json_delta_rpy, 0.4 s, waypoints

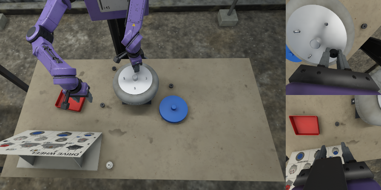R 608 -198 204, 0 0 -100, 13 99 0, 50. L 440 58 171, 0 0 -100, -97 -26 0, 26. Base. Camera 968 67 957, -42 1 -91, 11 99 -3

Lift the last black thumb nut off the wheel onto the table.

{"right": {"position": {"x": -24.9, "y": 56.6, "z": -0.5}}, "left": {"position": {"x": -4.3, "y": 11.7, "z": 33.7}, "rotation": {"roll": -0.1, "pitch": 0.2, "yaw": -3.6}, "grip": 0.00}, "base": {"forward": 0.1, "left": 0.0, "turn_left": 0.0}}
